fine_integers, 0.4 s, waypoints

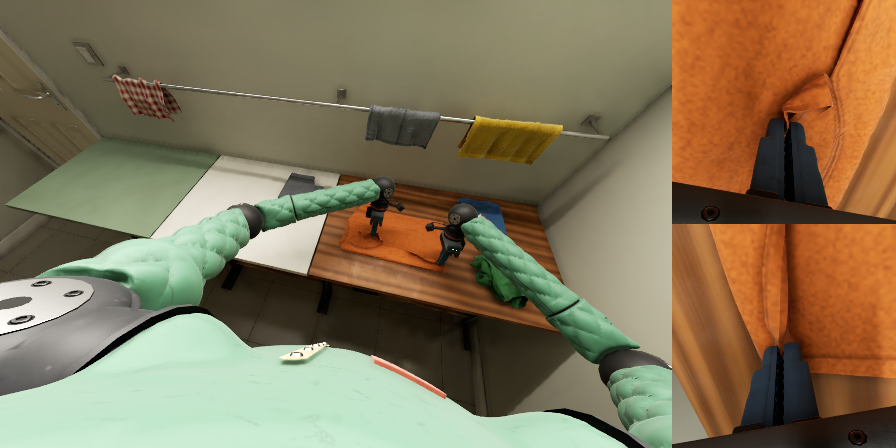R 618 -287 31, -34 0 -94, 94 0 -34, 3. L 687 -11 33, -34 0 -94, -94 0 34, 3. Base. Camera 136 14 825, 57 14 -81, 24 -97 0
61759,-28718,3067,-20292,-20342,3574,300,68684,-1103,3253,20326,-20286,-3588,276,0,0,0

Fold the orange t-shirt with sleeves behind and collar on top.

62482,-28774,2783,-20280,-20333,3575,1699,69546,-1103,2972,20325,-20282,-3608,1908,-2,15,1
